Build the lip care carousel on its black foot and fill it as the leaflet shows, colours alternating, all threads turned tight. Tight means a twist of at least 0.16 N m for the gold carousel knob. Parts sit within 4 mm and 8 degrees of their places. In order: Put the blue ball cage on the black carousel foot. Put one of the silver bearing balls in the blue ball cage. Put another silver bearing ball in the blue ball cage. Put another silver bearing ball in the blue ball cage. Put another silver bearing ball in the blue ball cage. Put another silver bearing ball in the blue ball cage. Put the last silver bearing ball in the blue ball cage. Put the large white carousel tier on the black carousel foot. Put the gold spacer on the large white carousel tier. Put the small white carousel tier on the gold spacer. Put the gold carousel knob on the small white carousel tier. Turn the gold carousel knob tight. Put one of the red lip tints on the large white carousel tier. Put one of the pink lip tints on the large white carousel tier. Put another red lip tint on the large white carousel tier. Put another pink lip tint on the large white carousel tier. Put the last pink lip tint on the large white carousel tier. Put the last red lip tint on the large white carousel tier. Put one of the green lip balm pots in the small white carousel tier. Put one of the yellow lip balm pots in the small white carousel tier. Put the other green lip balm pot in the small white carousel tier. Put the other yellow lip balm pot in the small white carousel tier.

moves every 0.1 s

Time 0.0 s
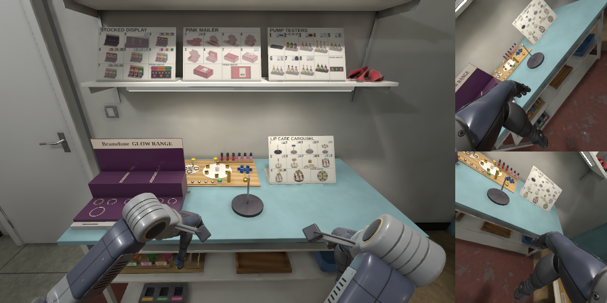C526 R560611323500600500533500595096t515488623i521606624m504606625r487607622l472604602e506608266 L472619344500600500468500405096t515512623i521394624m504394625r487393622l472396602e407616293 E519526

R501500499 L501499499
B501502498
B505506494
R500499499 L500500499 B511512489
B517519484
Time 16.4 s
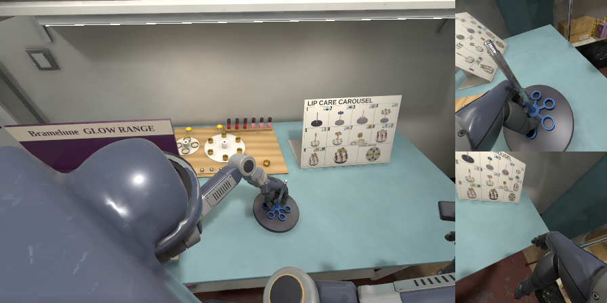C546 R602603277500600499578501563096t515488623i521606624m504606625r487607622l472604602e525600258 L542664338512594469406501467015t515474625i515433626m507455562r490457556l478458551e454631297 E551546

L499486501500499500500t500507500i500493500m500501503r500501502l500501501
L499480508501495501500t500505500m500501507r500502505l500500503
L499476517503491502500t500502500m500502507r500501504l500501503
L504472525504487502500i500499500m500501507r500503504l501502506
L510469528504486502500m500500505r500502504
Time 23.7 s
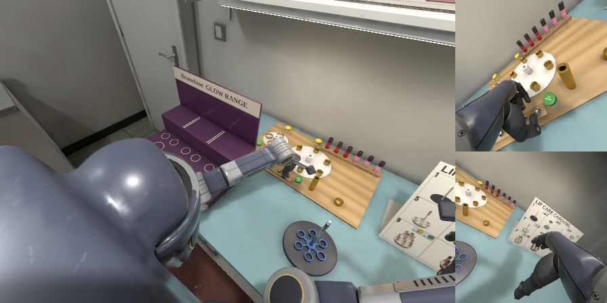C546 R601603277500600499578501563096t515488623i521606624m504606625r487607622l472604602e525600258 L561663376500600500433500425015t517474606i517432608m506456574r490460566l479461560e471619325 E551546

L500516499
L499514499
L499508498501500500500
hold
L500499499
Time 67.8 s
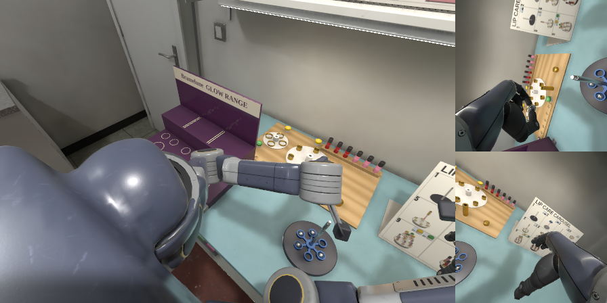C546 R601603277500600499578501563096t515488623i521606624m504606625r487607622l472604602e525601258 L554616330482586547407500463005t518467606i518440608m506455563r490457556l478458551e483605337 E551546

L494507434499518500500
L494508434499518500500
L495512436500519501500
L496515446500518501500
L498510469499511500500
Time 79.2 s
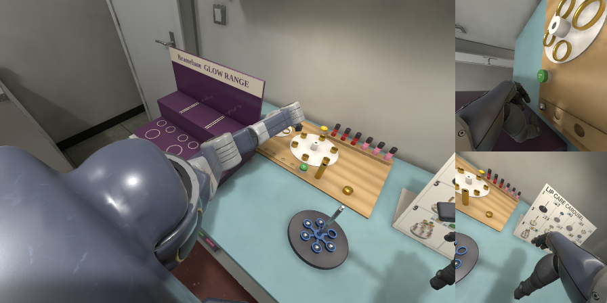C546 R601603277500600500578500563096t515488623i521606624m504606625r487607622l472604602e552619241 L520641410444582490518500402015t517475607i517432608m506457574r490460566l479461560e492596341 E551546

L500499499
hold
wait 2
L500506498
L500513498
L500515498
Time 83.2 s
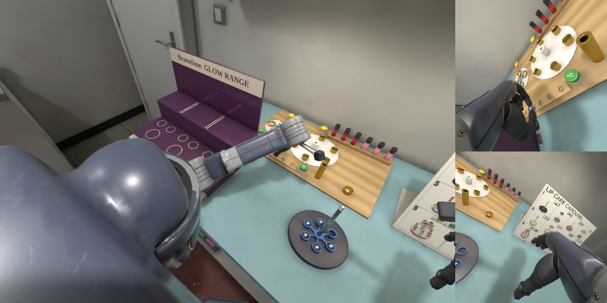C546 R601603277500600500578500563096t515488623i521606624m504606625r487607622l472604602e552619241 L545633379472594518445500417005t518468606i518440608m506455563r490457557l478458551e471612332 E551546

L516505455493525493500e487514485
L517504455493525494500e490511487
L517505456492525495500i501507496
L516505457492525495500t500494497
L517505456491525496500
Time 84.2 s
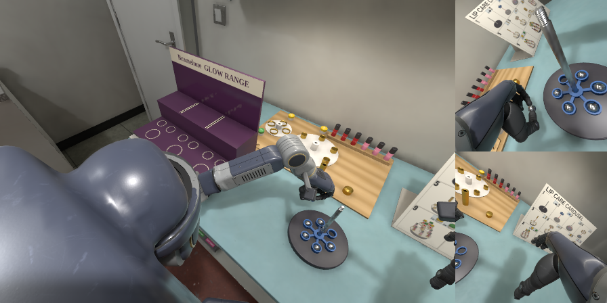C546 R601603277500600500578500563096t515488623i521606624m504606625r487607622l472604602e552619241 L565640328499600499400499503005t518468607i518441608m506455563r490457556l478458551e469618326 E551546

L517505458491523501500
L516504461492522502500
L514503467493519502500
L511502475495514501500
L506501483496509501500t500495498
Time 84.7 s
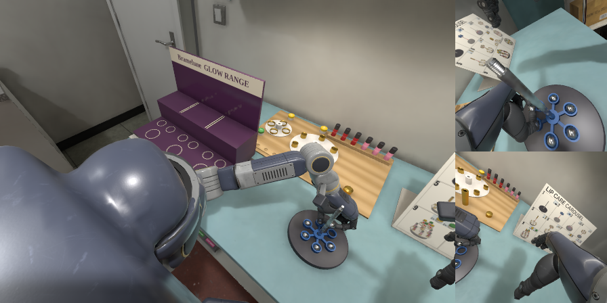C546 R601603277500600500578500563096t515488623i521606624m504606625r487607622l472604602e552619241 L573642310493599487408499539005t518468607i518441608m506455563r490457556l478458551e481615329 E551546

L503500491498505500500t500497498i501505497
L501500497t500498499i501504498m500501501r500500501l501501501
Lm500501502r500501502
Lm500501503l501501502
hold
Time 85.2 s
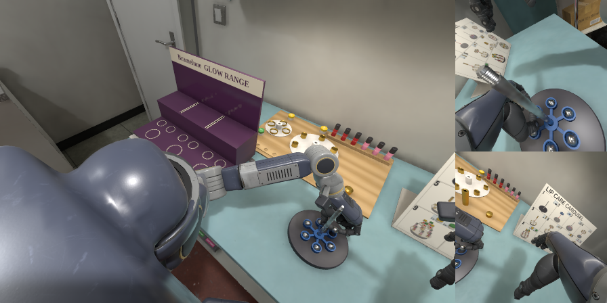C546 R601603277500600500578500563096t515488623i521606624m504606625r487607622l472604602e552619241 L574642307492598485410500545005t518468607i518441608m506456565r490458558l479459552e483614329 E551546

hold
hold
L498504498
L498508497
L498508498
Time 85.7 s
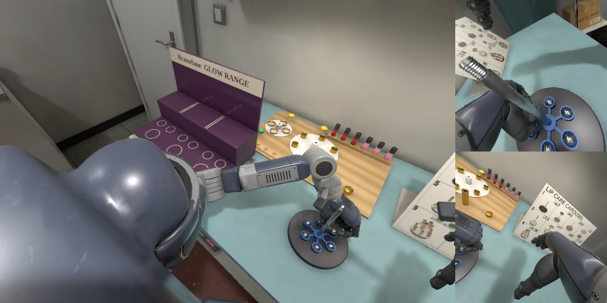C546 R601603277500600500578500563096t515488623i521606624m504606625r487607622l472604602e552619241 L574644306492598485410500545005t518468607i518441608m506456566r490458559l479459553e482615328 E551546

L499507499
L499505499
hold
Li501505498r500500501
Lt500497498i501506497r499500500
Lt500497499i501504498m500500499r500500499
L500502499500501501500t500499500i500502500r500500499
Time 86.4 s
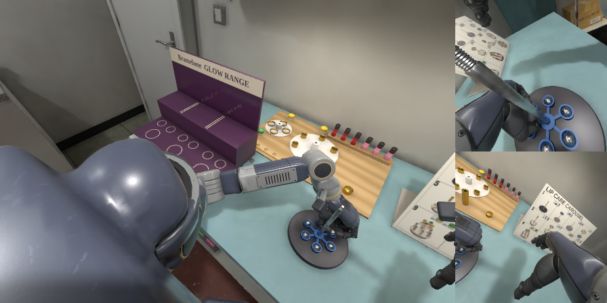C546 R601603277500600500578500563096t515488623i521606624m504606625r487607622l472604602e552619241 L574646306493599485410500544005t518468606i518440608m506456566r490458559l479459553e481616327 E551546

Lt500501500i500499500m500500501
L499502499500500500500t500503500i500498500m500500501
L499501499t500504500i500496500
L499497499t499505502i499495500
L500492499t499511501i498487500m500500503r500501503l500501502e502494505
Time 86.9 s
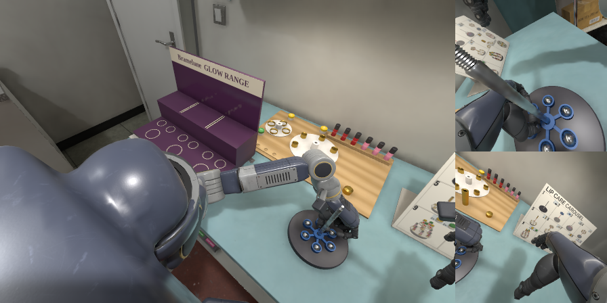C546 R601603277500600500578500563096t515488623i521606624m504606625r487607622l472604602e552619241 L574645306492598484411500545010t518471606i518437608m506456566r490458558l479459553e482616327 E551546

L500486500500497500500t498508501i498490500m500501505r500501505l500501504e502493507
L500482502500495500500t499504499i499494500m500500506r500500504
L500484504499494500500r500499503l500501504
L500489505499494501500i500501500m500500503r500500502l500500502
L500493503r500501503l500500502
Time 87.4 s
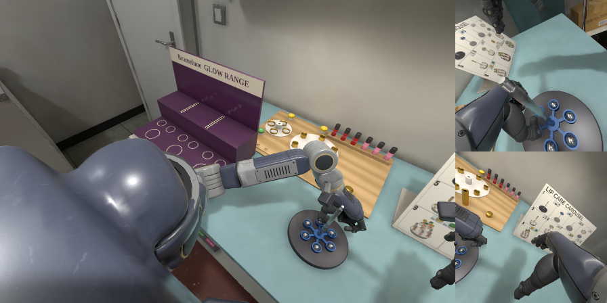C546 R601603277500600500578500563096t515488623i521606624m504606625r487607622l472604602e552619241 L574639308493598483407500538021t517478607i517428608m506456573r490458563l478461558e482613330 E551546

L500496501500499500500r500501501
L500499500500499500500r500501501
hold
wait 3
Lt500500501i500499502
Lt501505508i499492510
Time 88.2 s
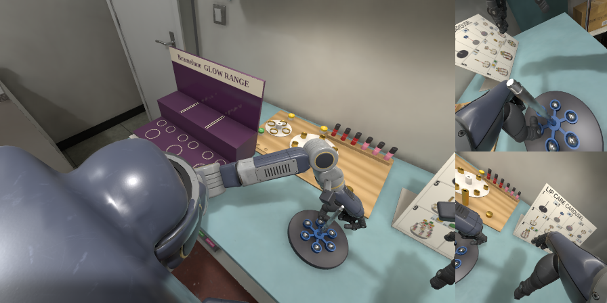C546 R601603277500600500578500563096t515488623i521606624m504606625r487607622l472604602e552619241 L574637309493598483407499536021t517478606i517428608m506457574r490460566l478461559e482613330 E551546

Lt501516516i498480516
Lt501528516i498473514
Lt498528508i500479506
Lt499517501i501487499
Lt498508499
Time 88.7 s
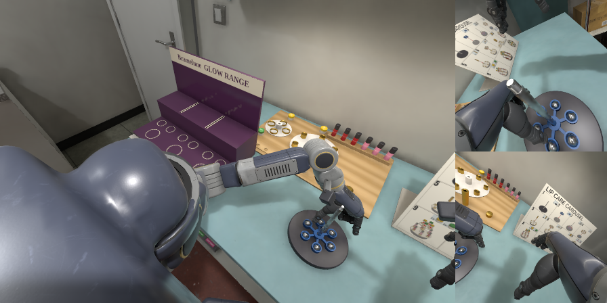C546 R601603277500600500578500563096t515488623i521606624m504606625r487607622l472604602e552619241 L574637309493598483407499536066t517509624i515400625m506457574r490460566l478461559e482613330 E551546

hold
hold
hold
L501494503500497500500t500489501i500506500
L502489510500493500500t500484501i500511500
L503486522499488500500t500485501
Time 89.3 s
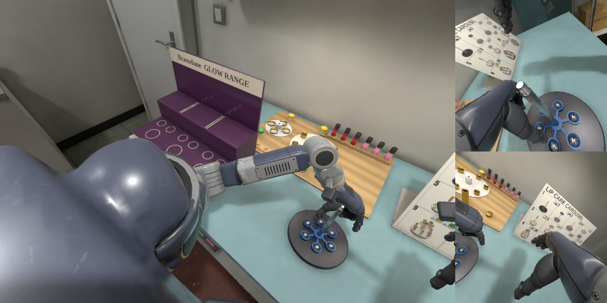C546 R601603277500600500578500563096t515488623i521606624m504606625r487607622l472604602e552619241 L575635311494598482405499531057t516503624i515405626m506457574r490460566l478461559e482612331 E551546

L505484534498483500500t500488500i500511500
L506485545498478500500t500487500i500512500
L507487554498476500500t500487500i500513500
L507490559497475500500t500489500i500511500e499488510
L506493561497474499500t500497500i500503500e500487510
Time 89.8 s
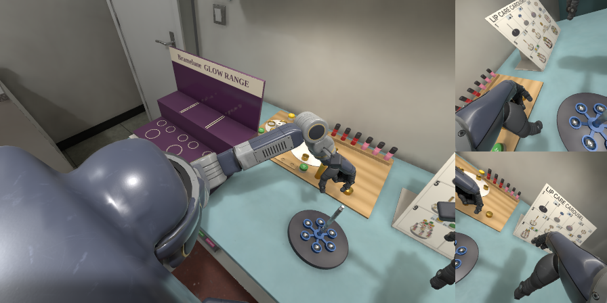C546 R601603277500600500578500563096t515488623i521606624m504606625r487607622l472604602e552619241 L578628333501597477400500495031t516485624i515422625m506457574r490460566l478461559e481608335 E551546

L506494562498474499500t500501500i500502500
L506495562498474499500t500498500i500502500
L506495561498474499500t500498500i500505500
L507495560499475498500i500502500
L507497559499474498500t500497499i500504499
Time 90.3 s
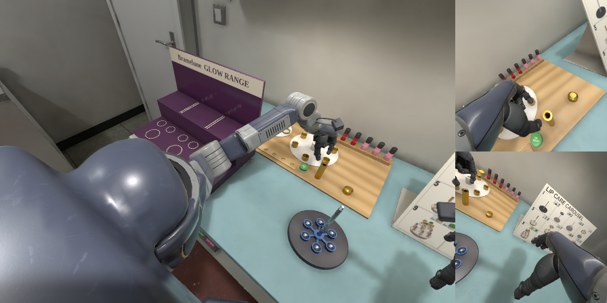C546 R601603277500600500578500563096t515488623i521606624m504606625r487607622l472604602e552619241 L583626372516596475417500444024t516481625i515427625m506457574r490460566l478461559e485601339 E551546

L507500556499474498500t500499500i500499500e516482507
L508504548499475498500t499499500e517484505
L509509538500477498500
L508512524501482498500
L507512512501487499500
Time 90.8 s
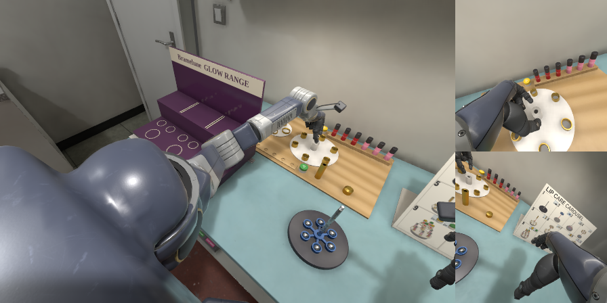C546 R601603277500600500578500563096t515488623i521606624m504606625r487607622l472604602e552619241 L588629397529594482448500414023t515480624i515427625m506457574r490460566l478461559e493594341 E551546

L504509503500492499500
L502504499
L500501499501499500500
hold
L500499498
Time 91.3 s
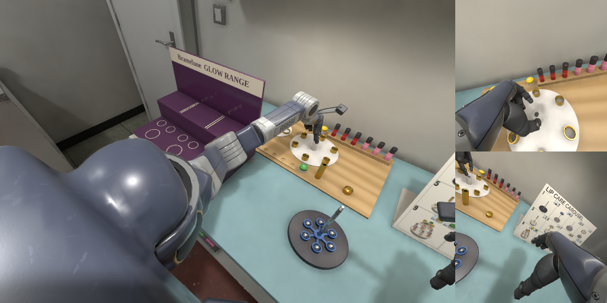C546 R601603277500600500578500563096t515488623i521606624m504606625r487607622l472604602e552619241 L589632398531594485455500411023t515480624i515427625m506457574r490460566l478461559e495595340 E551546

hold
hold
hold
L500504498
L500509497
L500514497
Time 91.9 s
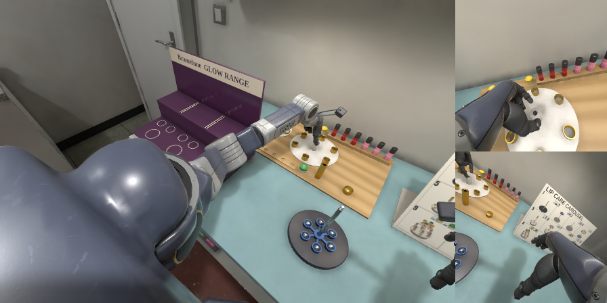C546 R601603277500600500578500563096t515488623i521606624m504606625r487607622l472604602e552619241 L589635398531594485455500411023t515480624i515427625m506457574r490460566l478461559e495595340 E551546

L500516498500499500500
L500515498
L499511498500500500500
hold
L499501499
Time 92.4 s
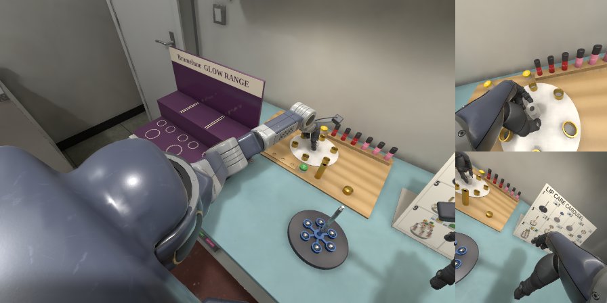C546 R601603277500600500578500563096t515488623i521606624m504606625r487607622l472604602e552619241 L589641398531594485455500411023t515480624i515427625m506457574r490460566l478461559e495598338 E551546

hold
hold
Lt500496500i499504500
Lt500495500i499505500
Lt500495500i500505500
Lt500496500i500506500
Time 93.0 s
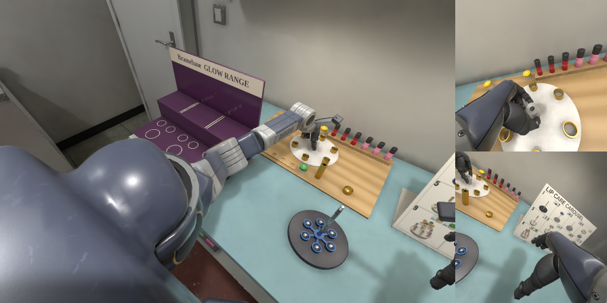C546 R601603277500600500578500563096t515488623i521606624m504606625r487607622l472604602e552619241 L589641398531594485455500411016t515475624i515431626m506457574r490460566l478461559e495598338 E551546

Lt500496500i500506500
Lt500496500i500506500
Lt500497499i500505499
Lt501487496i502514495m500500498r500500498l501500498
Lt502478493i504522492m500500497r500500497
Lt502475491i504525490m500500497l501500497
L499497498m500500497r500500497
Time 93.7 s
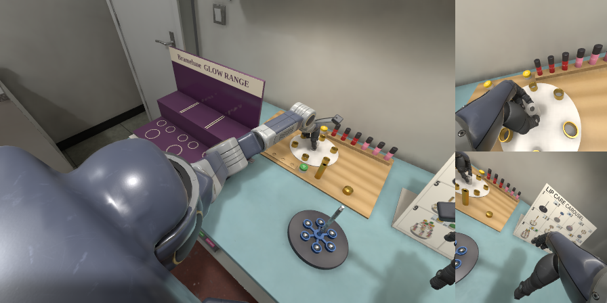C546 R601603277500600500578500563096t515488623i521606624m504606625r487607622l472604602e552619241 L589641398531594485455500411011t515472624i515436625m507457571r491460563l479461557e495598338 E551546

L499491498t503475492m500500497r500500497l500500498
L498484499500502500500m500500497l500500498
L495473498500507500500m500500497r500500497l500500498
L491463495500512500500e491487510
L487455486500518500500m500500497r500499497l500499498
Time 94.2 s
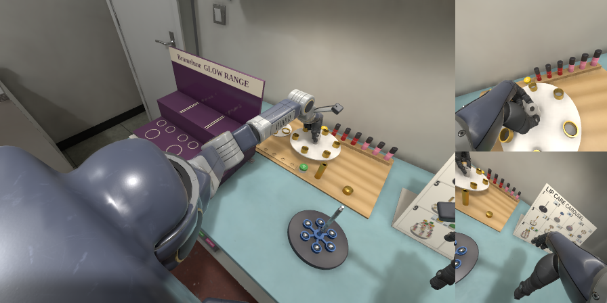C546 R601603277500600500578500563096t515488623i521606624m504606625r487607622l472604602e552619241 L586628396528594481444500417011t515472624i515436625m507456567r491460559l479461554e492595340 E551546

L485453475500522500500
L487454463500524500500m500500497r499499498l500499498
L489459454500524500500
L490464448499524500500
L490468446499523500500m500499499r500498499l500499499e493497503
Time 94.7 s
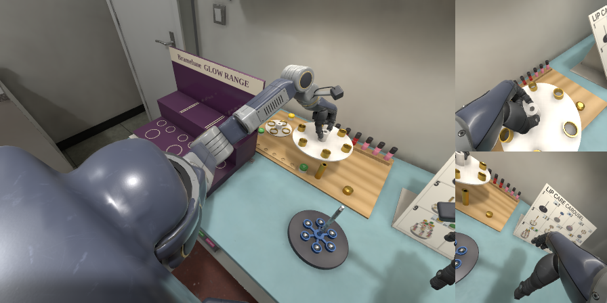C546 R601603277500600500578500563096t515488623i521606624m504606625r487607622l472604602e552619241 L579607373517594471414500449011t515472624i515436625m507456564r490459557l478459552e485593343 E551546

L491470444499522500500e496495503
L492471443499522500500e500495502
L493472446499520500500
L493476451499518501500
L495481460499515501500
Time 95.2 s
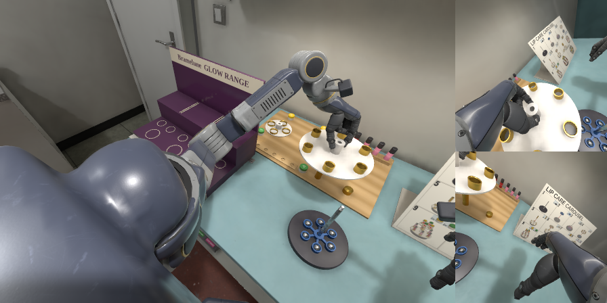C546 R601603277500600500578500563096t515488623i521606624m504606625r487607622l472604602e552619241 L574594348506594467402500481011t515472624i515436625m507455563r490457556l478458551e485591345 E551546

L497486471499511500500
L498491483499506500500
L499495492500503500500
L499497496
hold
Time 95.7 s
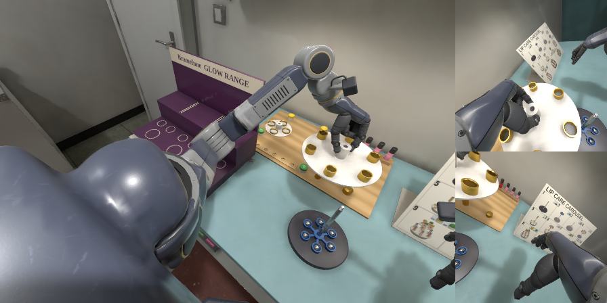C546 R601603277500600500578500563096t515488623i521606624m504606625r487607622l472604602e552619241 L573590340503594466400500492011t515472624i515436625m507455563r490457556l478458551e486590345 E551546

L500499498499500500500
hold
hold
hold
L498496491501503500500
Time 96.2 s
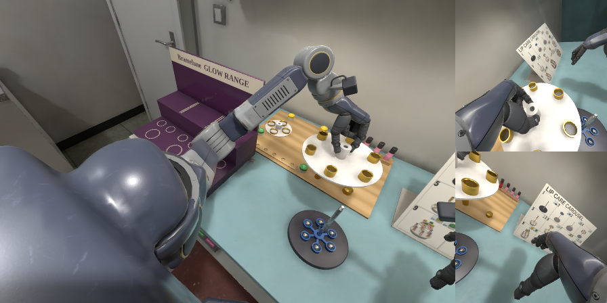C546 R601603277500600500578500563096t515488623i521606624m504606625r487607622l472604602e552619241 L573590340503594465400500493011t515472624i515436625m507455563r490457556l478458551e487590344 E551546

L496493482501507500500
L494490470501512500500
L492489460501515500500
L490493455501518500500e508500498
L489498454500520501500e508502497
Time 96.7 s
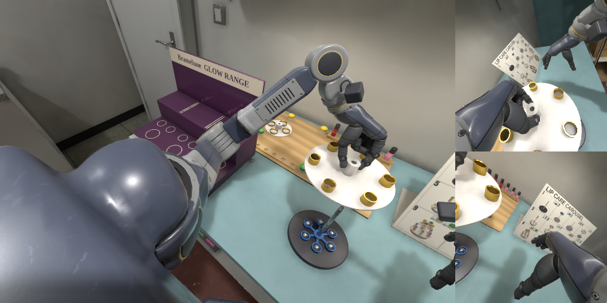C546 R601603277500600500578500563096t515488623i521606624m504606625r487607622l472604602e552619241 L569586323495595468401500516011t515472624i515436625m507455563r490457556l478458551e490590344 E551546

L489507455500520501500e508507495
L489515459500518500500e505513493
L491518472500513500500
L494518484500508500500
L497515492
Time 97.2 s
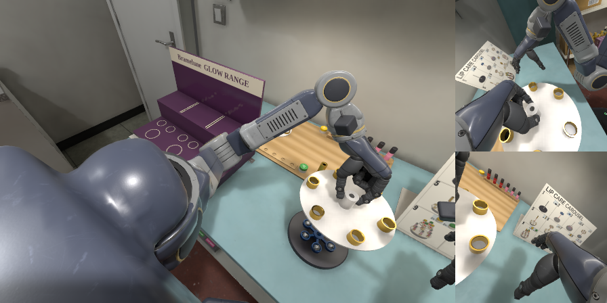C546 R601603277500600500578500563096t515488623i521606624m504606625r487607622l472604602e552619241 L564594306485595471410499543011t515472624i515436625m507455563r490457556l478458551e491596341 E551546

L498511497500501500500
L499511499
L500513499
L500521499
L499530499
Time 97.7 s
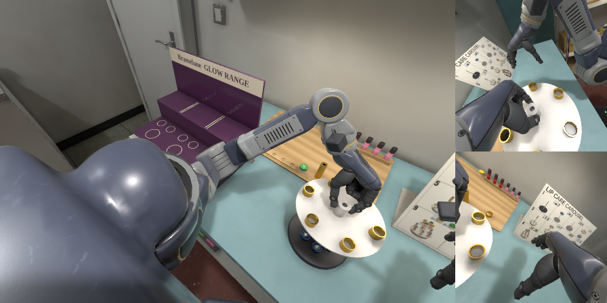C546 R601603277500600500578500563096t515488623i521606624m504606625r487607622l472604602e552619241 L564605305485595471410499544011t515472624i515436625m507455563r490457556l478458551e489602338 E551546

L499535499t501475491
L500537499e487518488
L500538500
L500538500
L500535499
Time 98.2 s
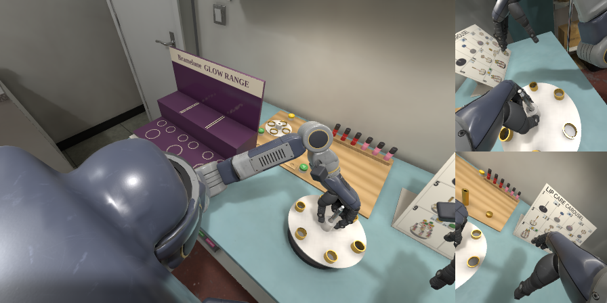C546 R601603277500600500578500563096t515488623i521606624m504606625r487607622l472604602e552619241 L564624305485595471410499544011t514472624i515436625m507455563r490457556l478458551e482613330 E551546

L500530499
L500521499
L499513499
L499506499
L500501499
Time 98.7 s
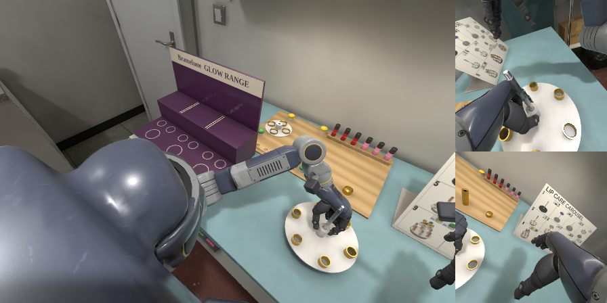C546 R601603277500600500578500563096t515488623i521606624m504606625r487607622l472604602e552619241 L564635305485595471410500544011t514471624i515436625m507455563r490457556l478458551e479618326 E551546

hold
hold
Lt504475491
Lt502487496i502513496
Lt499500500i500501500
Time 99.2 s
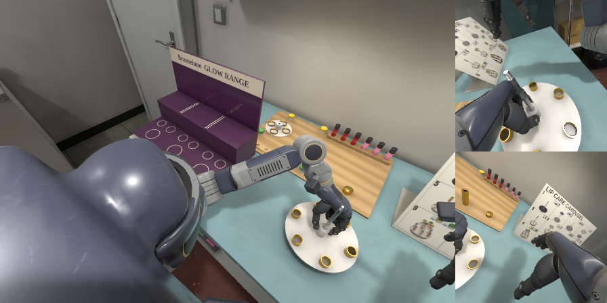C546 R601603277500600500578500563096t515488623i521606624m504606625r487607622l472604602e552619241 L564635305485595471410499544012t515472624i515436625m507455563r490457556l478458551e479618326 E551546

Lt499501500i500499500
Lt499502500i500497500
L499497499t500503500i500496500
L499490499t500507500i500493500m500501503r500501502l500501501
L501484502500499500500m500500506r500503503l500500503
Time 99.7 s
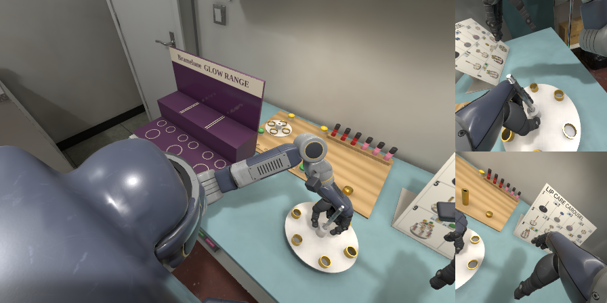C546 R601603277500600500578500563096t515488623i521606624m504606625r487607622l472604602e552619241 L564633305485595471410499544018t514476624i515430625m507456564r490458556l478459551e480617326 E551546

L503482507500497500500t501504500m500502507r500502506l500501503
L506482517500494500500m499500506r500501504l501502506e504487513
L510484531500491500500m499500505r500500503
L514486544499488500500r500500502l500500503
L516489552499486500500m500500502r500500502l500500502
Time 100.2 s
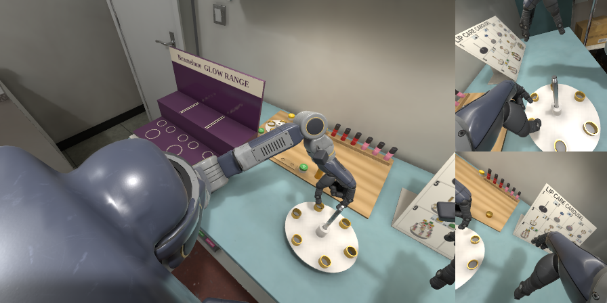C546 R601603277500600500578500563096t515488623i521606624m504606625r487607622l472604602e552619241 L570624322490594468404500529024t515480624i515426625m506457573r490460563l478460558e482610333 E551546

L517492556500485500500m500500502r500500502
L517494559500485500500r500500502
L516495558500485500500r500500502e511477514
L515496555501486499500e511478512
L513497546501488499500e512481509
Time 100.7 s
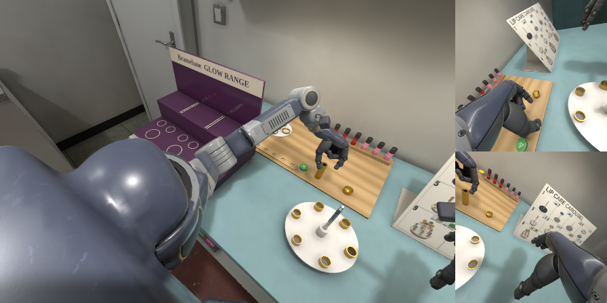C546 R601603277500600500578500563096t515488623i521606624m504606625r487607622l472604602e552619241 L578621351498594466400500504024t515481624i515426625m506457574r490460565l478461559e488599340 E551546

L510498534501491500500
L506498521501494500500
L503499511
hold
L500499499
hold
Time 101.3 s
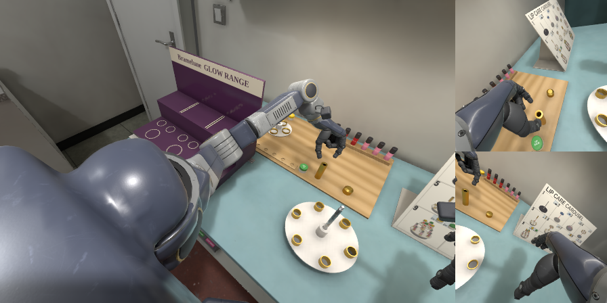C546 R601603277500600500578500563096t515488623i521606624m504606625r487607622l472604602e552619241 L582620362502594466400500495024t515481624i515426625m506457574r490460566l478461559e492594341 E551546

hold
hold
L500500499500499500500
hold
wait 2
L499505496t500498500i500502500
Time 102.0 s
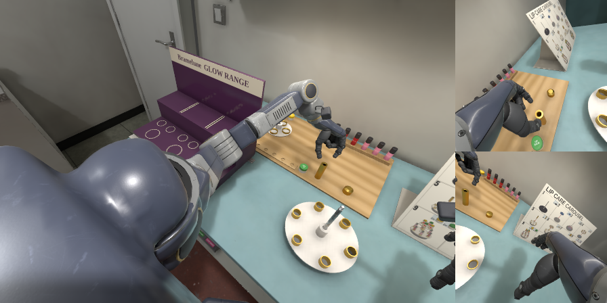C546 R601603277500600500578500563096t515488623i521606624m504606625r487607622l472604602e552619241 L582621362502594466400500494024t515481624i515426625m506457574r490460566l478461559e492594341 E551546

L499512495500501500500t501490498i501510498m500500498r500500499l501500499
L500518495t500497500i500503500m500499500r500500501l501500500
L500521495t500489498i501511498m500500498r500500499l500500499
L500519497t499503501i499497501m500500501r500500501l500500501
L500514498t500503501
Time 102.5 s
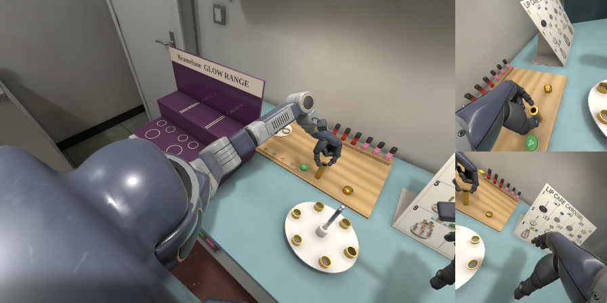C546 R601603277500600500578500563096t515488623i521606624m504606625r487607622l472604602e552619241 L582630361501594466400500495011t515472623i516435624m506457573r490460565l479461559e491599339 E551546

L500507499t500505501
hold
hold
L499499498
hold
